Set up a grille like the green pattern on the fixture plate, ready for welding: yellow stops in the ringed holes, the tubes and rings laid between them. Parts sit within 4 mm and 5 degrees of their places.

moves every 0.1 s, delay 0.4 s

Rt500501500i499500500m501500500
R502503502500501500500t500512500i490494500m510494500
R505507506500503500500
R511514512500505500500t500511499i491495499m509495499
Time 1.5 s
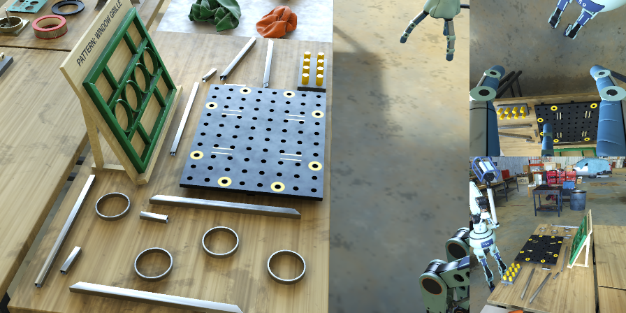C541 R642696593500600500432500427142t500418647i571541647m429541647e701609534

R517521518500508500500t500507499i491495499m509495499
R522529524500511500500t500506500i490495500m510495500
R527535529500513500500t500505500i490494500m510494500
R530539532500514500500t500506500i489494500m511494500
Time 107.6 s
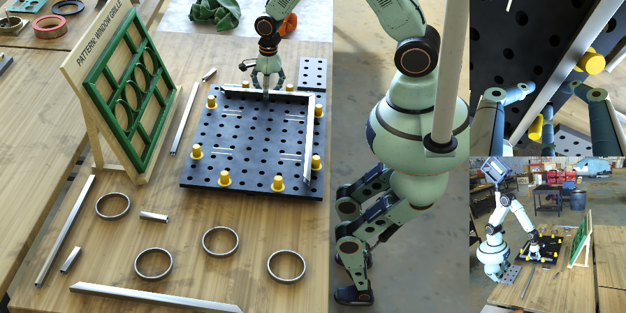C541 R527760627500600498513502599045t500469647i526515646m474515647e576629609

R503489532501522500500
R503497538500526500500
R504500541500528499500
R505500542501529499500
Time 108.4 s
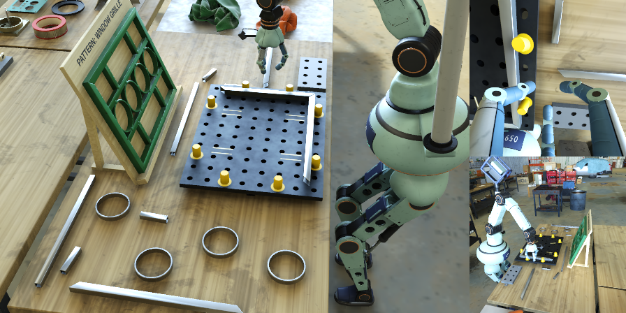C541 R529748650500600498563501578046t500469647i526515646m473516646e582626616

R504500541501529499500
R504500542501529500500
R504501541501528500500
R504506535501525500500
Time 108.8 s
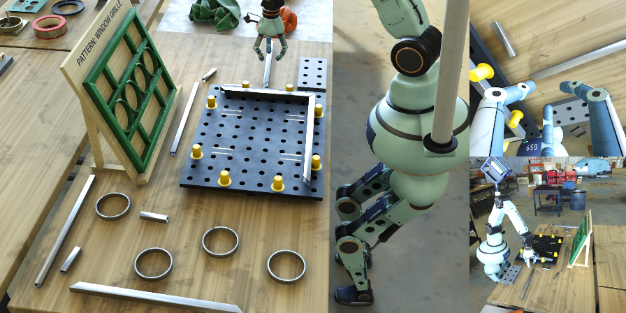C541 R531748666500600499588501548046t500469647i526515646m473516646e582629623

R503513529501520500500
R502523519501513500500
R501530510501507500500
R500528503
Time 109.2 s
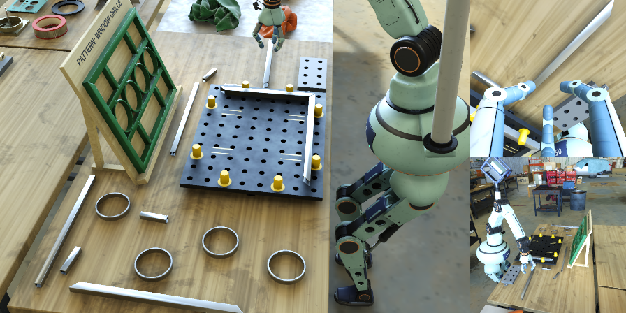C541 R532748684500600499600500507046t500469647i526515646m473516646e581635632

R500520501
R500510500
hold
R500500499
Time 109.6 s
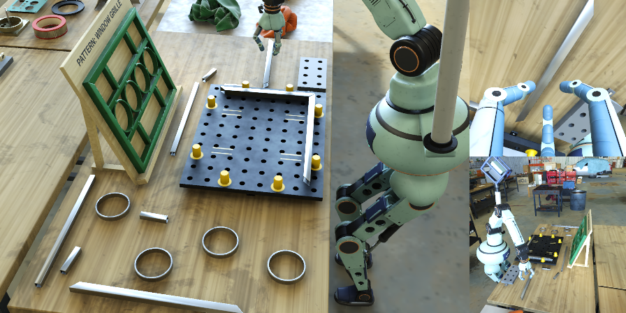C541 R533760691500600500599500489046t500469647i526515646m473516646e577643640

hold
R500501500
R500505500
R500510500500501501500
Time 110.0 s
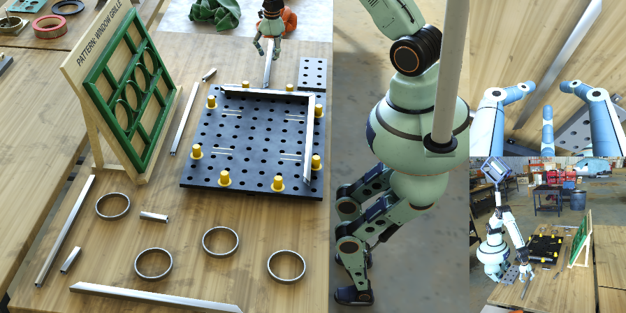C541 R533763691500600500599500489046t500469647i526515646m473516646e577645641

R500514499
R500516499
R500514500
R500511500
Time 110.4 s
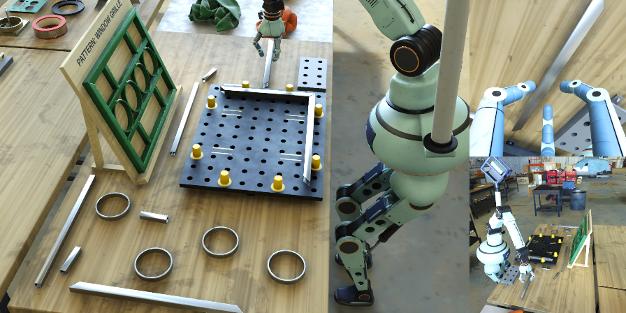C541 R533764691500600500599500489046t500469647i526515646m473516646e576645641

R500506500
hold
hold
Rt500506500i496497500m505497500
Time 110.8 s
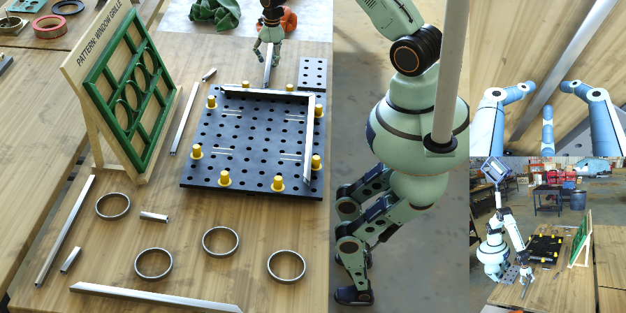C541 R533770691499600500599501489046t500469647i526515646m473516646e575648643

Rt500512500i491494500m510494500
Rt500512500i491494500m510494500
Rt500511500i490495500m510494500
Rt500505498i493496497m507496497
Rt500518490i480487487m521487486
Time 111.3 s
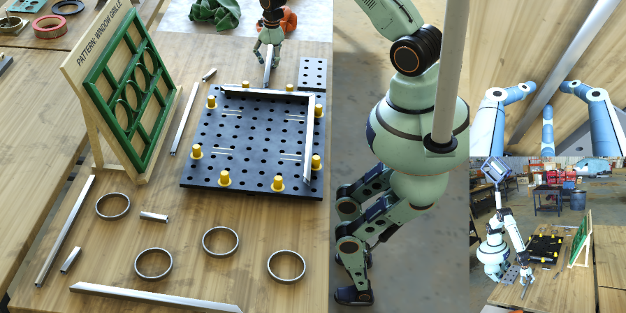C541 R533771691499600500599501489037t500474647i523513646m476514647e574649643

Rt500529480i470480473m531479472
Rt500532478i471479474m529479473
R500498500t500536476i479478480m520478481
R500491500i481478482m519477482
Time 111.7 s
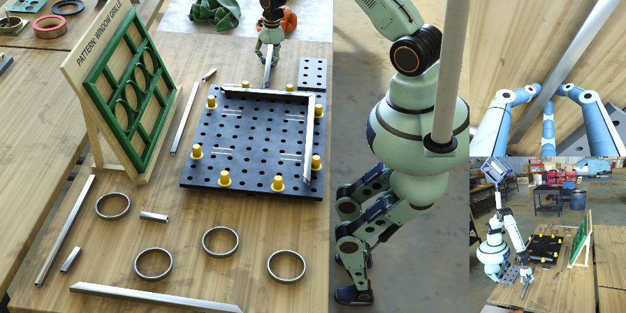C541 R533771691499600500599501489024t500479647i516511646m484511646e575649643

R500483500t500533479i481477481m518477482
R500472500i481476480m518476481
R501464499500499500500
R500459497500497500500t500534478i482476480m517476481
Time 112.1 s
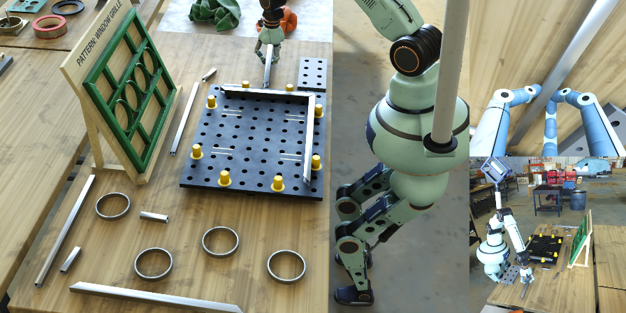C541 R533771691499600500599501489012t500480646i506510641m495510641e574649643

R499461494500494500500m516475481
R498470488500487500500t500535477i483475481m515475482
R498484482500481499500
R498493479500479499500i485475482m514475483
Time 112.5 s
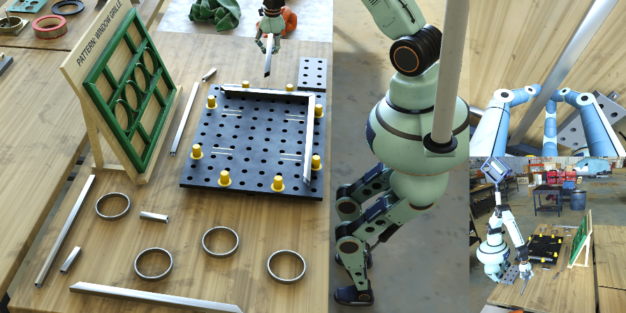C541 R533756690499600500600501491012t500480646i506509642m495509641e579641638

R497497478500478500500
R498498478500477500500t500535476i486474482m513474483
R498498479500478500500
R498498478499478500500i487474483m511474484
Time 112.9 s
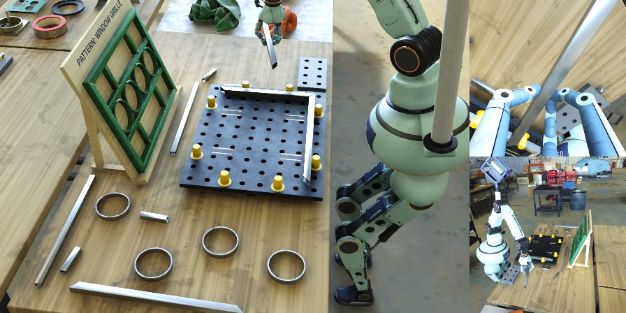C541 R532748684500600501599500515012t500480646i506509642m495509642e581634632

R498498479499478500500
R498498479500478500500t500536475i488474484m510474485
R498498478500478500500
R498498478499478500500i490473485m508473486
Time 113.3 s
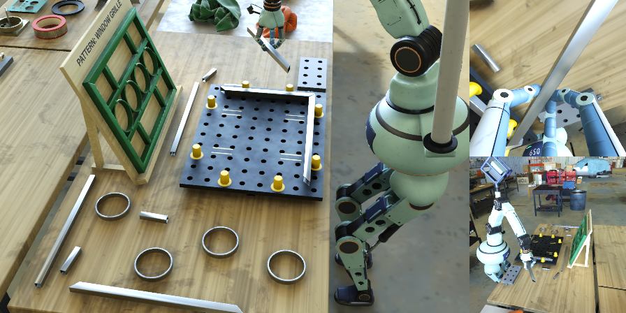C541 R532747674500600500588500547011t500479646i506508642m495509641e582631627

R498498478499477500500
R497498479500478500500
R498498479500478500500
R498498478500478500500
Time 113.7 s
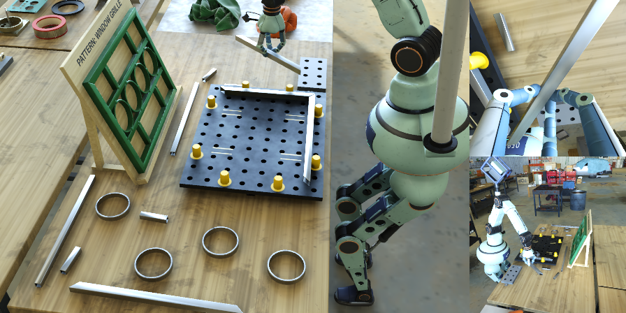C541 R531747666500600500571500571011t500479646i506508642m495508642e582629623

R498498479500479500500
R498498482499481500500
R499499486499485500500t500538474i491474485m508474486
R499499490500490500500
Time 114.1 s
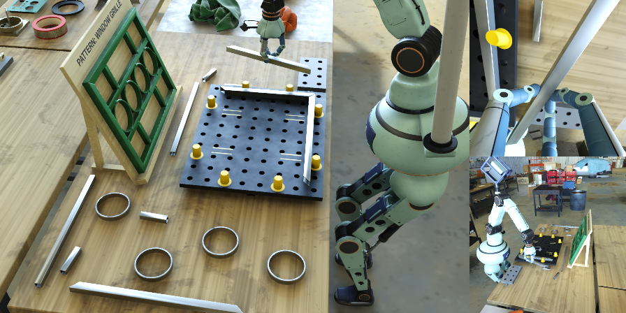C541 R530746657500600500543500590011t500478646i506508642m494508642e583627619

R499499494500493500500
R500499497
R500499499
hold
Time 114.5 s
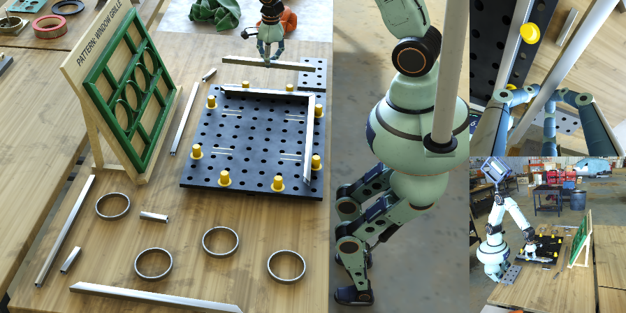C541 R529746649500600500517500599011t500478646i506508642m494508642e584625614

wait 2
B500501500
Rt500538473m507474487 B500504500
B500507500
B500510500
B500513500
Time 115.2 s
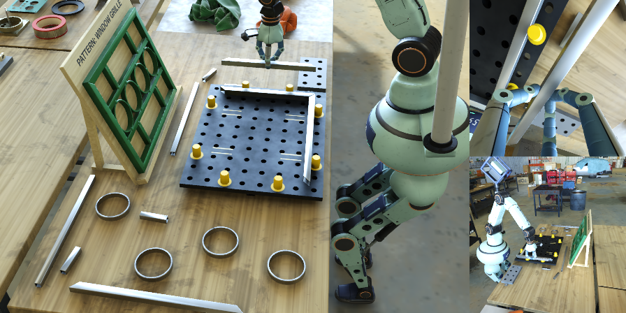C541 R529746648500600500514500599011t500478646i506508642m494508642e584625614

B500515500
B500518500
Rt500538472i492474486 B500520500
B500523500
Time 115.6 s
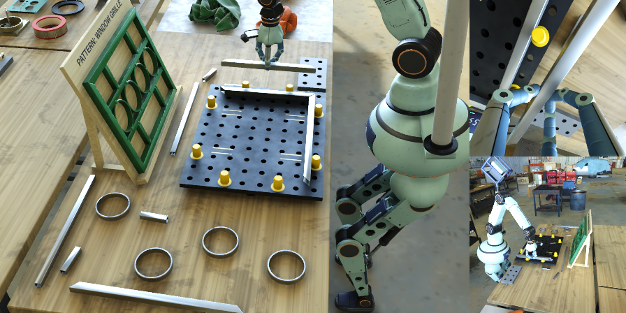C541 R529746645500600500514500599011t500478646i506508642m494508642e583625611

B500525500
B500527500
B500529499
B500531499
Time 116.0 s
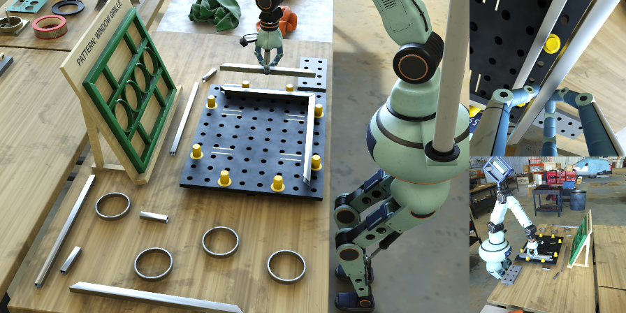C541 R528746638500600500514500599011t500479646i506508642m494508642e582625604

B500533500
B500535500
B501536500
B501537500
